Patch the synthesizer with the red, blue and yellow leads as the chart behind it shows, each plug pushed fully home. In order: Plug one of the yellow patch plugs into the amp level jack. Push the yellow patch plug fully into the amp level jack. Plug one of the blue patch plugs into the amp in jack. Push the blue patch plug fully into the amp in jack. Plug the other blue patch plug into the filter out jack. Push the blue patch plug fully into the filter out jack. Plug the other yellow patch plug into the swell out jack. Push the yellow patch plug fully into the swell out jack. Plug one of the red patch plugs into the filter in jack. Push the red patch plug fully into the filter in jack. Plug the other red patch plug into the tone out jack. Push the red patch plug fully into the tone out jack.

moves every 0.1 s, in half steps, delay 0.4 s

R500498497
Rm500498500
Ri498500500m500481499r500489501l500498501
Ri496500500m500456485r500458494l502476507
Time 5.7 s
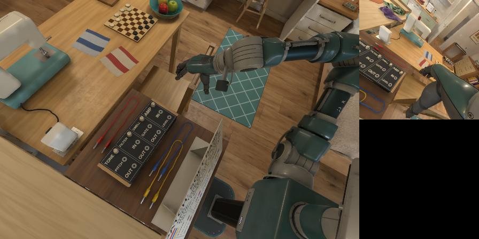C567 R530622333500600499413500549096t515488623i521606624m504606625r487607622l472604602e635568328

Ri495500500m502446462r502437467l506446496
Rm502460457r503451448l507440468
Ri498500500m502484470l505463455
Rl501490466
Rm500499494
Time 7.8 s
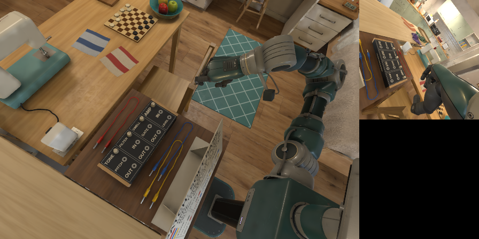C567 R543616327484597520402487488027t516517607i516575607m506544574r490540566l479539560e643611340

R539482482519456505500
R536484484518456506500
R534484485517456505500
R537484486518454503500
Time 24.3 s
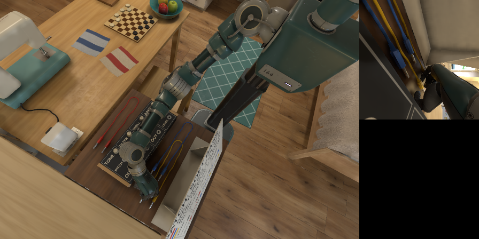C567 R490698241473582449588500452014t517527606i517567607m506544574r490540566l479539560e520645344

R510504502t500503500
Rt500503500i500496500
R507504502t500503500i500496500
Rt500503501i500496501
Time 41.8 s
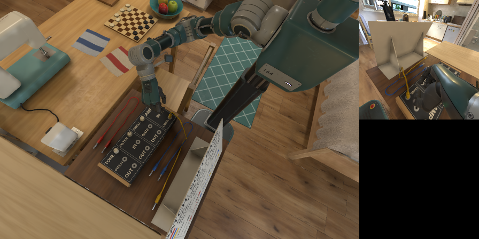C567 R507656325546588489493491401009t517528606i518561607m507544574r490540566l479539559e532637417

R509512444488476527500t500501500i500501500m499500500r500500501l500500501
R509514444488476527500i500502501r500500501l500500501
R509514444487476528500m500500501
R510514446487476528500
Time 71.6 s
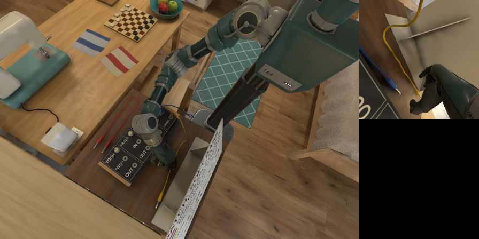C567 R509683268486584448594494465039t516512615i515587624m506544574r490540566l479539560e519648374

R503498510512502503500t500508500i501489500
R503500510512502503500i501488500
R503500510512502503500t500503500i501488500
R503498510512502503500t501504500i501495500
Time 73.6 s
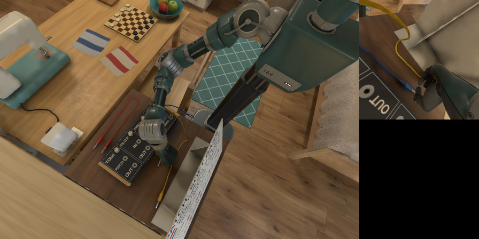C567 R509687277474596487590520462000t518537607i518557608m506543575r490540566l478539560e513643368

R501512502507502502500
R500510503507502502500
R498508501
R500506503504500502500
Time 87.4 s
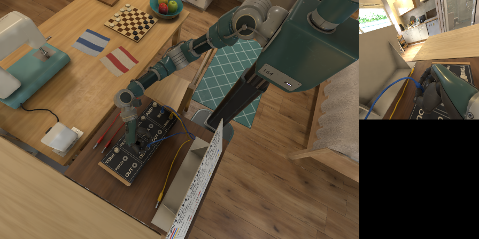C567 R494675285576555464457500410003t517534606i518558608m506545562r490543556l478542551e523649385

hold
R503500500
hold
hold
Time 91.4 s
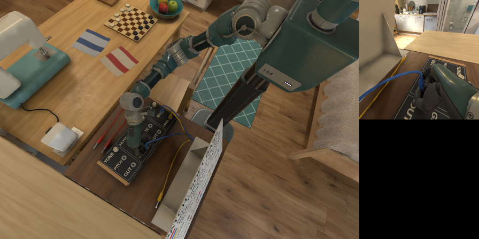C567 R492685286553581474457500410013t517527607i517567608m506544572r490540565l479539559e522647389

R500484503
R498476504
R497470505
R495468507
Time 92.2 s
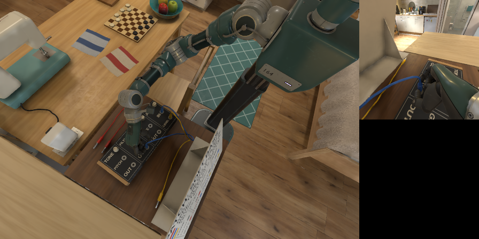C567 R491679287553581474457499410011t517529607i517565608m506544574r490540566l479539560e520645390

hold
hold
Rt500504500i501495500
R503498500501500502500
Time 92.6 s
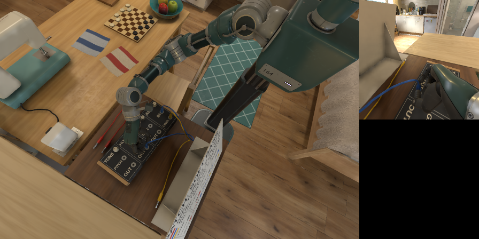C567 R491677287553581474457500410011t517529607i517565608m506544574r490540566l479539560e519644390

Ri500495500
R503498500500500500500t500502500i500495500
Rt500502500i500495500
Rt500502500i501495500
Rt500499499i500499499
Rt501506496i502493496m500500499r500500499l500500499
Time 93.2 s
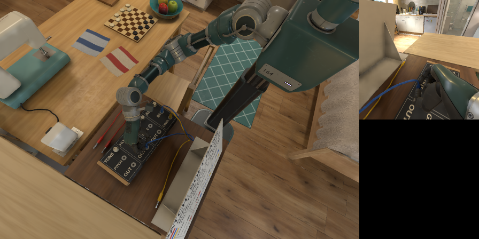C567 R491677287552581475457500410004t517533607i518560608m507544574r490540566l479539560e519644390

R504504502t502513493i503487492m500500497r500500497l501500497
R504510502t502518490i503483488
R504518502t502517490i504483489m500500497r500500497l501500497
R503528500t502518490i504482489m500500497r500500497l501500497
R503534500m500500497r500500497
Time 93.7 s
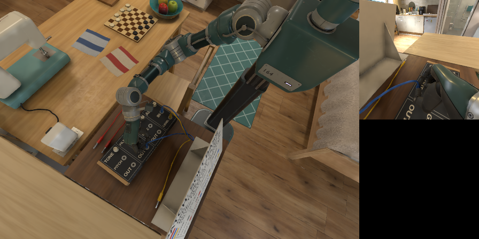C567 R491677287553581475457500410002t518533606i519557608m507544573r490540565l479539559e519644390

R504536502t500518490m500500497r500500497l500500498
hold
R507516502i504482488m500500497r500501497l500501498
R507512502
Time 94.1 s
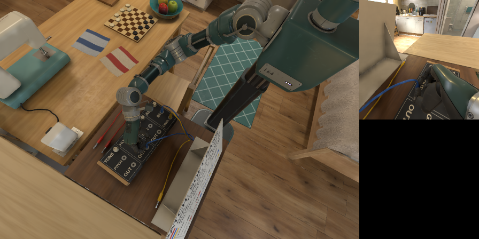C567 R490679287553581474457499410002t519534606i518557608m507544569r491540561l480539555e520645389

R507508502m500500497
Rm500501498r499501499l500501499
hold
hold
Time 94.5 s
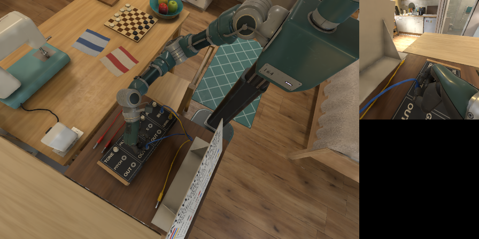C567 R490680287552581474457499410002t519534606i518557608m507544566r491540558l479540553e520645389

Rm500500499r500501499l500501499
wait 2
R508506501t499509496i502490495
Rt501500500i500499500m500500501l500500501
Rt500499500i500501500
Rt500498500i500502500
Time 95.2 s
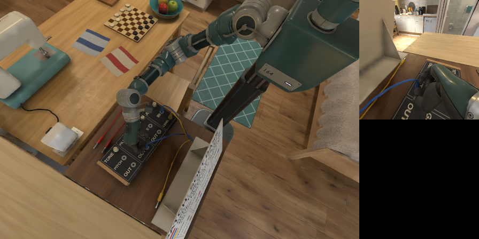C567 R490680287553581474457499410002t519534606i518557608m507545562r490542556l478542551e520645390

Rt500497500i500502500
Rt500496500i500503500
R503498500t499492501i499510499m500499504r500499504l500500501
Rt498489501i498516499m500500506l501498504
Rt497491501m500500506r500497504l500498503
Rt498494500i499506500m500500506r500499505l501497504
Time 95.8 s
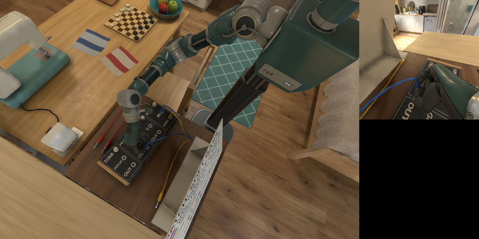C567 R491681287553581475457500410006t519531606i518560608m507545563r490542556l478542552e520645390

Rm500499505
Rr500501503l501499503
Rr500500502
R501496502r500500502
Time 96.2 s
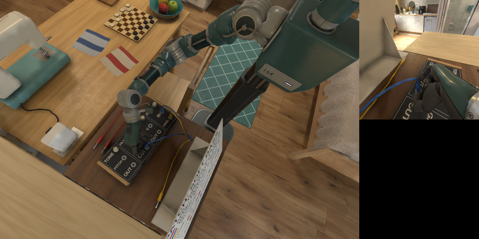C567 R491681287553581475457500410025t517520607i516575607m507544570r490540561l478540555e520645390

R498492504l500501501
R492488506
R486484508
R480482511
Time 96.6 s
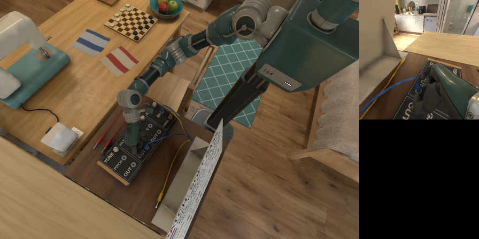C567 R491681287553581475457500410026t517518607i516575607m507543574r490540565l479538558e520645390

R482484509
R486488508
R494492505
hold
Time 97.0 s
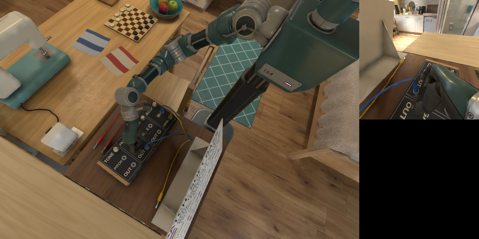C567 R488678289553581475457500410026t517518607i516575607m507543574r490540566l479539559e519644390

hold
hold
hold
hold
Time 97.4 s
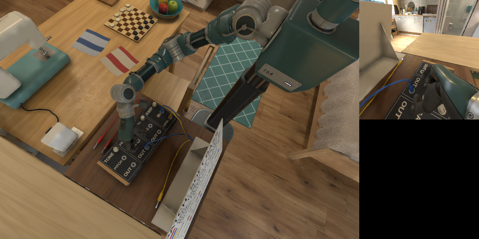C567 R485676290553581475457500410026t517518607i516575607m507543574r490540566l479539559e518643390

R498496494498498501500
R493492488498496504500
R487486474498490510500
R484484461495486517500
R487486452495480522500
R496492450493476526500
R507494451493474529500
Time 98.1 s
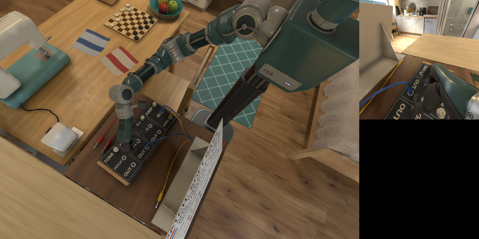C567 R483675287551582475460497408026t517518607i516575607m507543574r490540566l479539559e516642387

R516498456493474529500
R522500460493474529500
R522500460491474527500
R523500458491474527500
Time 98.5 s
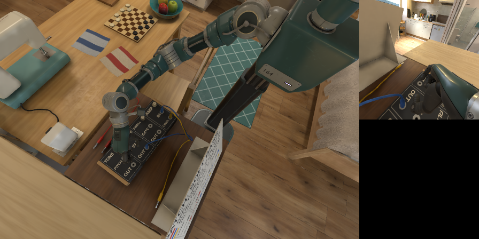C567 R481674277540589479477487403026t517518607i516575607m507543574r490540566l479539559e512642377

R522502460493474529500
R522500460493474529500
R522500460491474527500
R524502460491474527500
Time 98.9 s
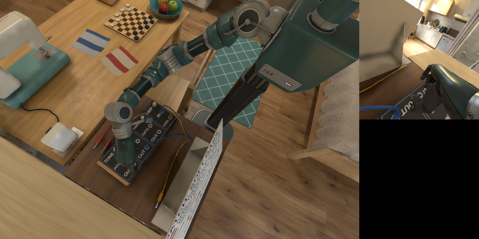C567 R484674268526595480499480402026t517518607i516575607m507543574r490540566l479539559e512642371

R523504461491474527500
R524504463493474529500
R524508463493474529500
R527512466491474527500
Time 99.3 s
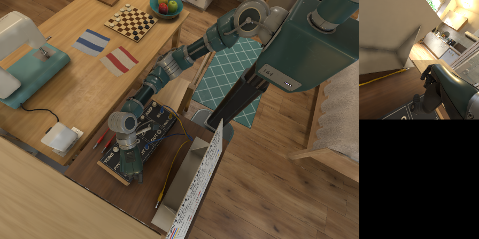C567 R488675260510597478522476405026t517518607i516575607m507543574r490540566l479539559e512642364

R531518468491474527500
R533524471491474527500
R534526472493474529500
R536528474493474529500
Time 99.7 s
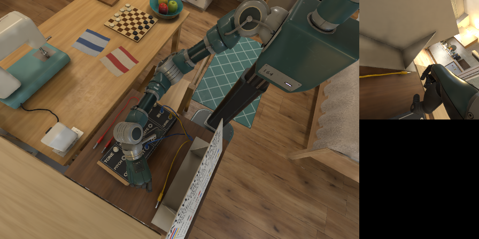C567 R492677252495596473544478413026t517518607i516575607m507543574r490540566l479539559e513642359

R533526474491474527500
R533528474491474527500
R533526474491476527500
R532526477493478526500
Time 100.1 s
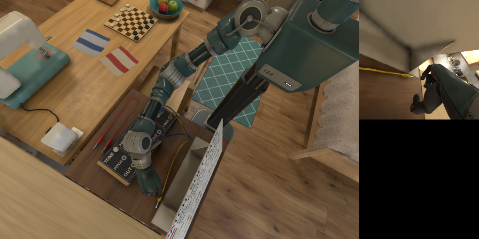C567 R498682245482592466564485424026t517518607i516575607m507543574r490540566l479539559e515644355

R528520480495480522500
R519514485495484517500
R512508490496490511500
R509504495
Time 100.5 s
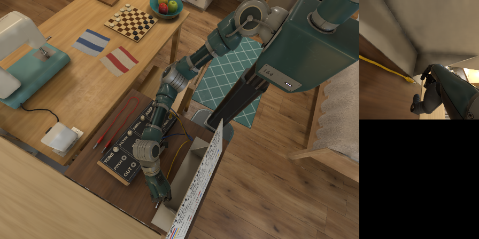C567 R503688240472585457578494438026t517518607i516575607m507543574r490540566l479539559e518645352

hold
hold
hold
hold
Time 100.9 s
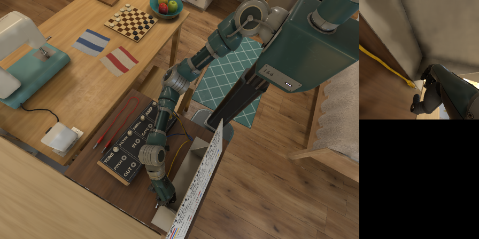C567 R506690237468582452583500444026t517518607i516575607m507543574r490540566l479539559e519646350

R500504503
R499510506
R496518508
R495522509
R495524509
R495522507
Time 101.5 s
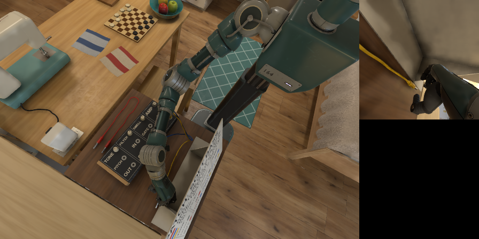C567 R506691237468582452583500444026t517518607i516575607m507543574r490540566l479539559e519646350

R492516506
R488510507
R483506508
R482504509
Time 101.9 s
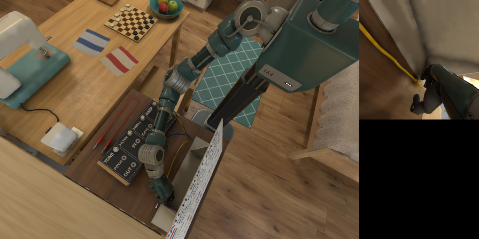C567 R504696239468582452583500444026t517518607i516575607m507543574r490540566l479539559e520647351

R485502507
R491500505
hold
hold
